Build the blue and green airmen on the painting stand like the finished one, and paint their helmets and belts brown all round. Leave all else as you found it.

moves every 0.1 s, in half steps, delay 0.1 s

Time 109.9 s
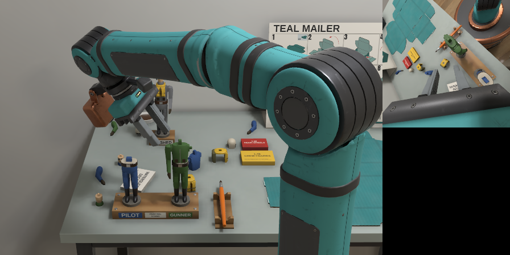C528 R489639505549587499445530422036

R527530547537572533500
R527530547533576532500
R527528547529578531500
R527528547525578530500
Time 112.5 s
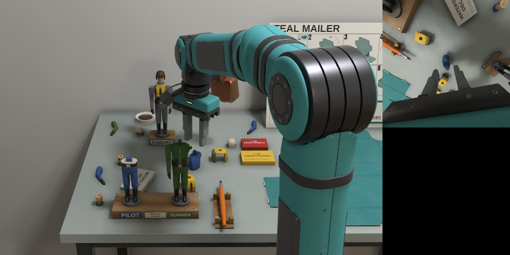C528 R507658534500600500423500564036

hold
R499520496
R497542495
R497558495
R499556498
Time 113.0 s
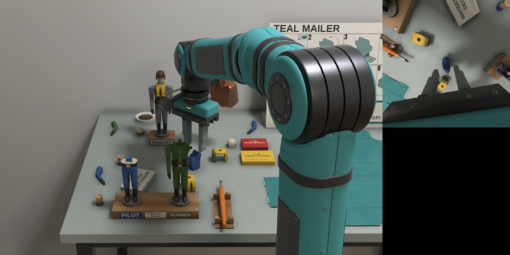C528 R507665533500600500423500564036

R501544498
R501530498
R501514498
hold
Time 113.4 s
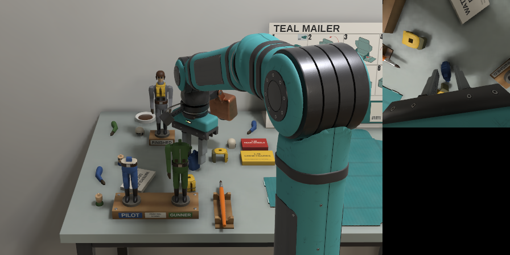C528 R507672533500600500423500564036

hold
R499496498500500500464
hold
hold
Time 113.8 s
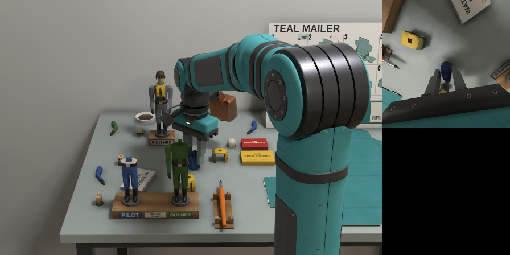C528 R506672533500600500423500564021

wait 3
R494470490500490500500
R487444480500476500500
R473426464502454501500
R460430450500434500500
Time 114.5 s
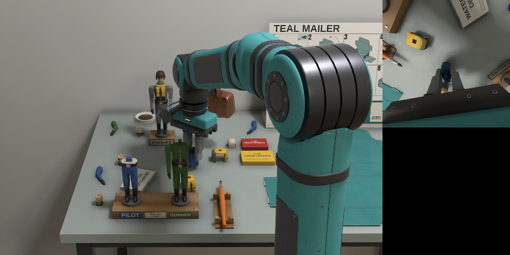C528 R505666531500600500417500556020

R454438442500422500500
R454444442500418500500
R457448445500418500500
R458450447500418500500
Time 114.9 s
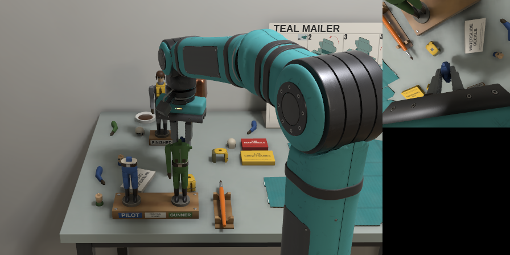C528 R497655521500600501400500509020

R460454450498420501500
R462456450498420501500
R460458450499420502500
R460456450500418500500
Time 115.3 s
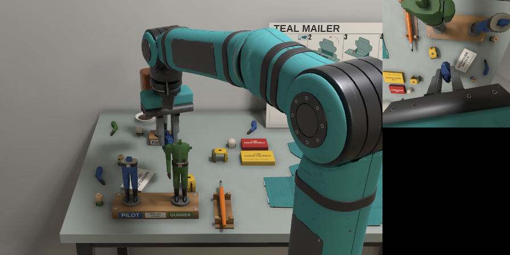C528 R489646512501600500410501457020

R460454448500418500500
R458456447498418499500
R457454445498420501500
R456452442499420502500
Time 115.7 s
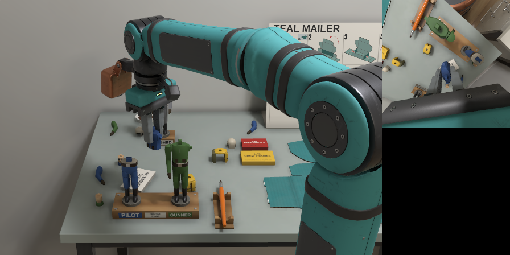C528 R481638502501600500444501417020

R456452440499426502500
R456454442500432500500
R463460453498448499500
R472470465498464499500
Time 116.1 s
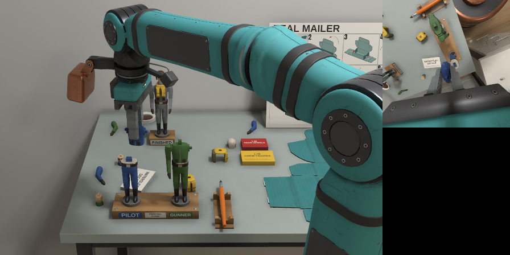C528 R473630492501600501489501401020

R487484480
R494492490499494502500
R501496498
hold
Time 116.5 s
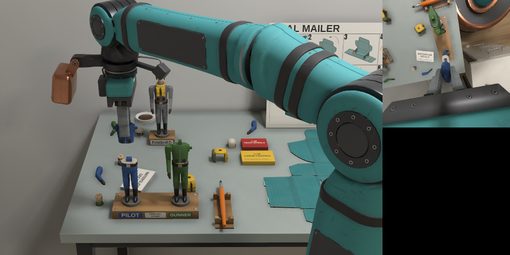C528 R470627488500600500500500400020

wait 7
R502498499
hold
hold
hold
R504514499
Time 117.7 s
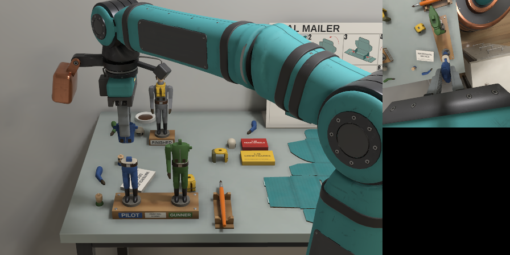C528 R470627489500600500500500400020

R508528500
R506542500
R504544499
R500538500
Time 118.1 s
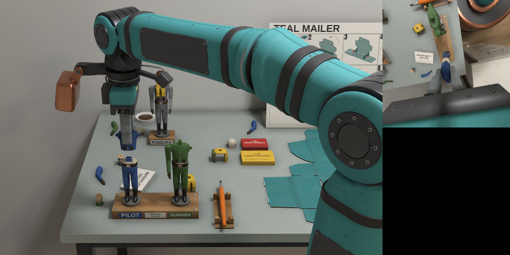C528 R471634489500600500500500400020

R501528498
R501520498
R502518499
R502522499
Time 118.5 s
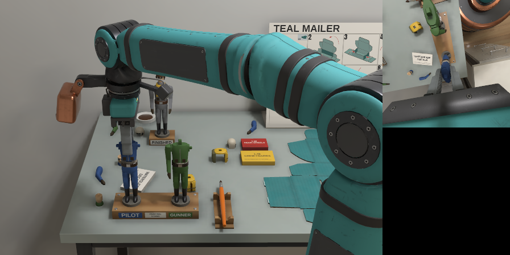C528 R471639489500600500500500400020

R502524499
R502526499
R502526499499500498500
hold
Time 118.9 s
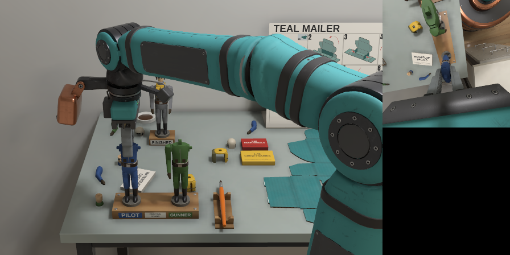C528 R471640489500600500500500400020

R502524499
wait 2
R502514499
R502504499
R502500499
R502496499
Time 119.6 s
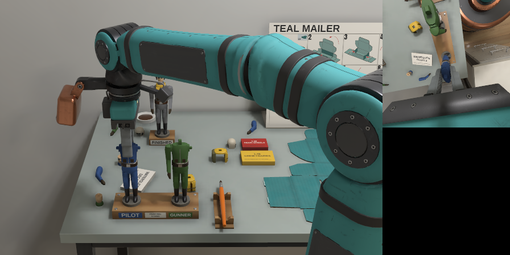C528 R471640489500600500500500400020

R502494499
hold
hold
R502494499500500500513
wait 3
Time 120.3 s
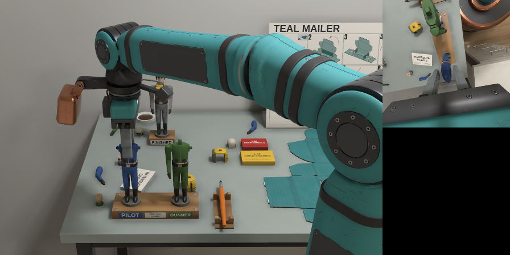C528 R471639489500600500500500400033

R501486498
R501464498
R509446511
R527438532
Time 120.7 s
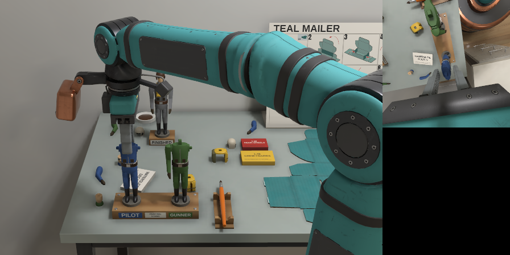C528 R471634489500600500500500400033

R550448561501498498518
R570466587501494496500
R583484606502494494500
R589496613502494492500
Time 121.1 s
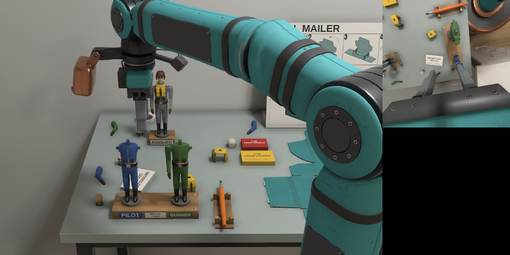C528 R482627504502600500503500400051

R591500614503492490500
R592504612503492488500
R590508611503492488500
R589512613503492488500
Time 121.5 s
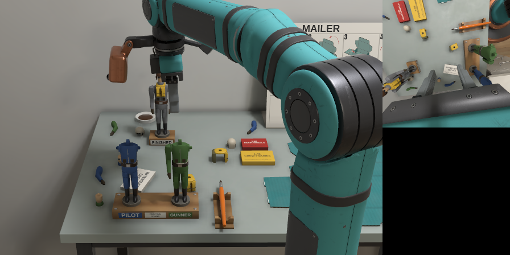C528 R499627525507600501507501400051

R589514613504490486500
R591516614504490485500
R590522611504490485500
R588526611504492485500
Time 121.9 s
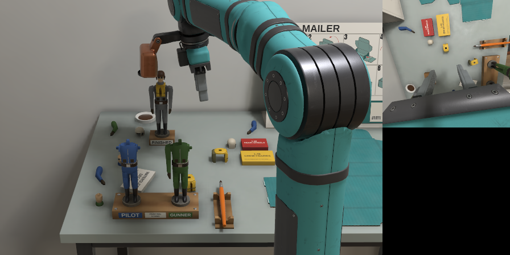C528 R515631547515599504513502401051

R589532609504492485500
R589536609502492484500
R587542607502490484500
R583550606502492484500
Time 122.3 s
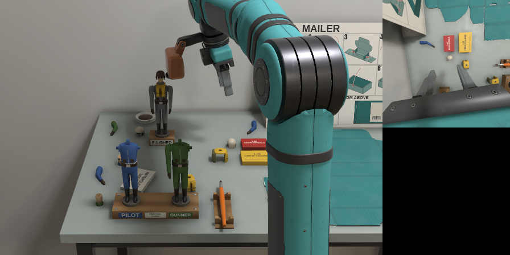C528 R532637567524597505519501402051

R579562600504492485500
R574574595504492485500
R563586579504492486500
R548594561501494488500
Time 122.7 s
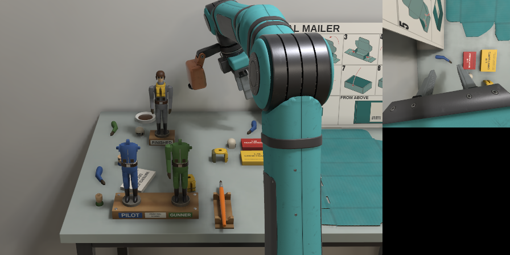C528 R546651585532594508523501403051

R531588538501496490500
R518568519
R507540506503498497500
R502518499
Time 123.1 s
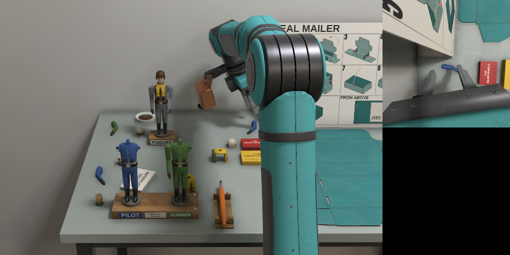C528 R550665591536593509525500403051

R499504498
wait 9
R499496498
hold
hold
hold
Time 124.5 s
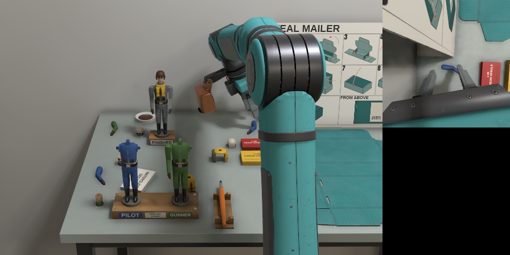C528 R550665591536593510525500403051

R503514497500498500500
R507530498
R513542499
R515540500
R513530499
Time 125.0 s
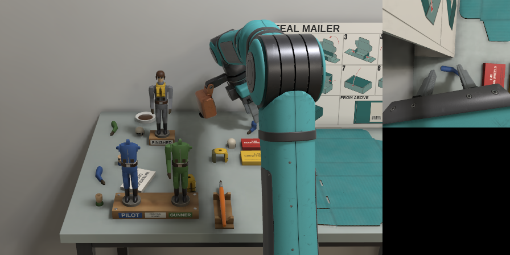C528 R551671591536593510526500404051

R508520500
R504510499
R502502499
hold
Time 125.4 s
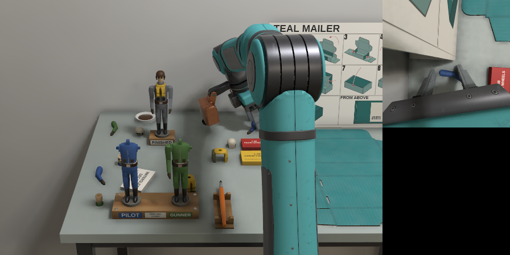C528 R553676591536593510526500404051

R501496498500500500460
R501496498500500500460
R501496498500500500460
R499496498500500500490
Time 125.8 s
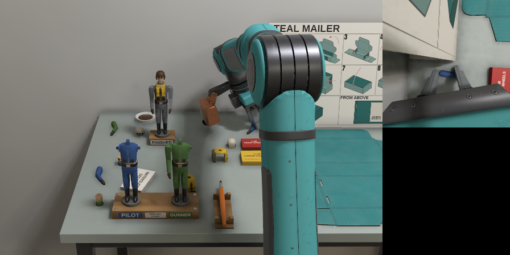C528 R553676591536593510526500404036

R499496498500500500490
R499498498500500500490
hold
hold
R501496496
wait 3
R491472487503508503507
R479450471504522507500
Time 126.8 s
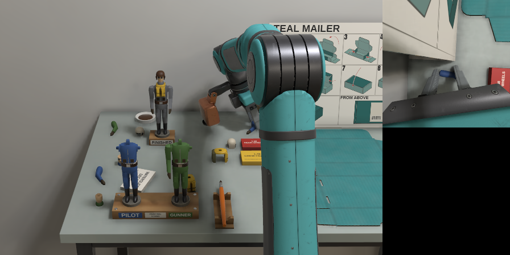C528 R553675591536593509526500403036

R457442443508544515500
R441456420509564521507
R432470409506578522500
R433476411502582523500
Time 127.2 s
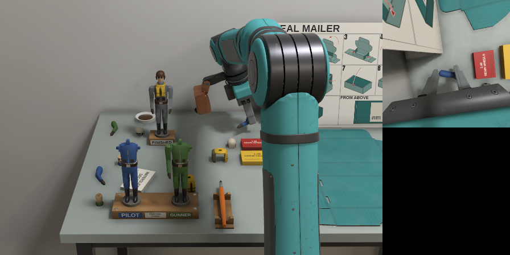C528 R545667580529596504495506400037

R438482417499582520500
R441486420497584518500
R441488420494584513500
R442490422491584510500
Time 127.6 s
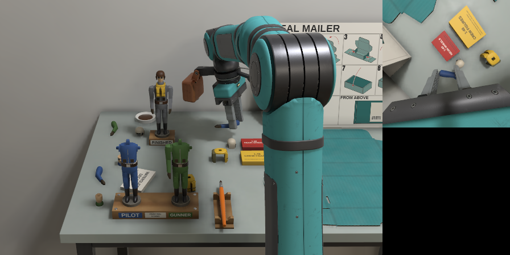C528 R533664565516598492444502417037

R443490420486584507500
R441492420484584504500
R440498415481582501500
R437502412480580497500
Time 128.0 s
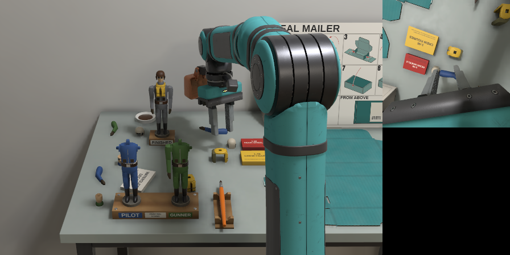C528 R522663550504598478409495459037

R439512413477576492500
R443522420478568490500
R458530441484552491500
R475532464489534493500
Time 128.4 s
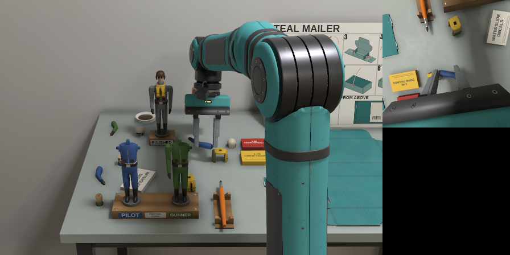C528 R511666535495594465400497506037

R490522483495518496500
hold
hold
hold
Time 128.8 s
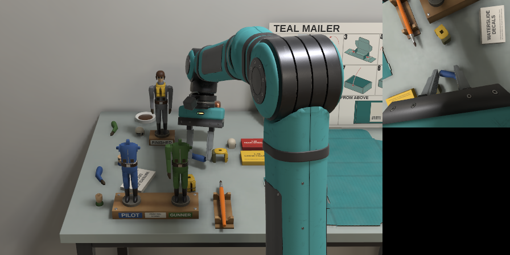C528 R509670532493593463402500517037

R499498498
hold
hold
R500512494
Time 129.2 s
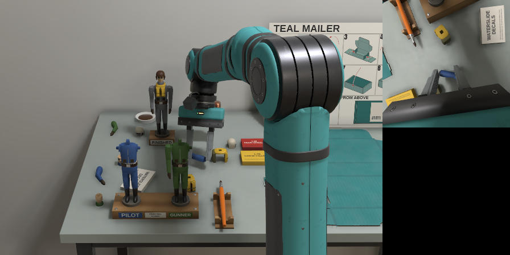C528 R509670532493593463401500517037

R499526487
R498530485
R497520489
R498510493
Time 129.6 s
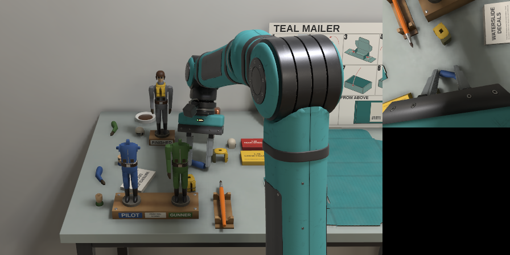C528 R509675530493593463401500517037

hold
hold
hold
R501498498500500500515
hold
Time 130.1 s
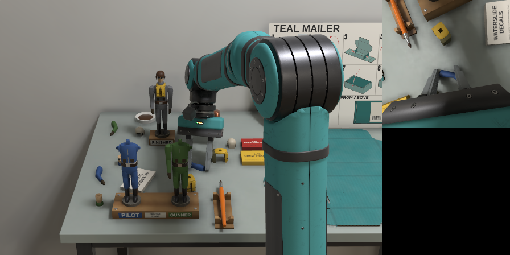C528 R509675530493593463401500517037

hold
hold
R499486502
R502468509
